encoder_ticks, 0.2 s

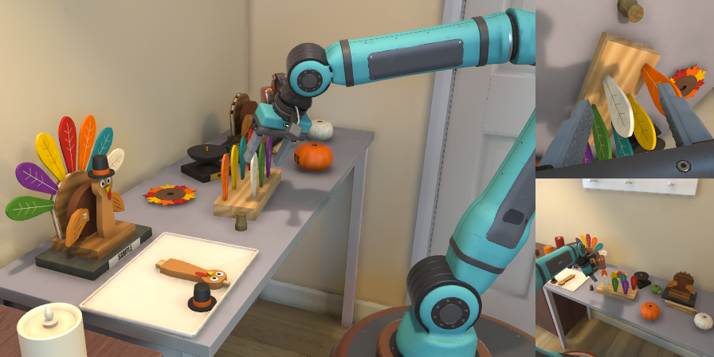R joints -15 -27 128 -16 57 72, 464 58 149, 43 -12 -90, 71 66 25, 61. Base. Camera 109 1137 556, 28 -88 -37, -95 -31 2
1873,1743,3505,1867,2692,2864,61,0,0,2048

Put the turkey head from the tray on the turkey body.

1728,1739,3528,1778,2687,2961,61,0,0,2048
